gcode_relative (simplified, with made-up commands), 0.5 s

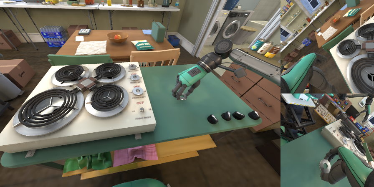R 471 -278 851, 1 0 -100, -17 99 0, 41, tips 15 17 124, 24 73 126, 6 74 125, -10 41 60, -21 40 54. L 517 380 1024, 0 0 -100, -100 0 0, 96, tips 15 12 123, 21 -106 124, 4 -106 125, -13 -107 122, -28 -104 102. Base. Head -10 33. Camera 193 -16 1193, 67 -14 -73, -17 -98 4

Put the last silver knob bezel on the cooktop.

T1 G91 G1 X-30.4 Y92.0 Z47.1 A-0.1 B0.2 C12.3 S26.6
T1 M100 (ring) 0.1 1.3 -2.9
T1 M100 (little) -0.3 0.8 -1.1
